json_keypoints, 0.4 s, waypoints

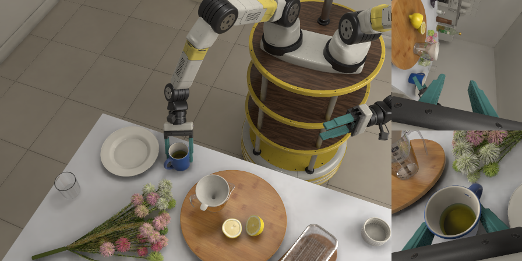R 713 -337 45, 66 28 -70, 39 -92 0, 77. L 562 150 288, 67 -74 0, 0 0 100, 50. Camera 1422 131 1437, -50 -27 -82, -40 92 -6
{"right": {"points": [634.0, -370.7, 128.3, 693.9, -292.2, 44.7, 732.1, -381.3, 44.7]}, "left": {"points": [481.4, 238.7, 288.1, 561.9, 149.8, 323.1, 562.0, 149.7, 253.5]}}

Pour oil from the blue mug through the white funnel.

{"right": {"points": [634.0, -370.5, 131.5, 695.9, -296.7, 47.7, 730.2, -376.6, 47.8]}, "left": {"points": [481.4, 238.4, 288.2, 561.9, 149.5, 323.2, 562.0, 149.4, 253.6]}}
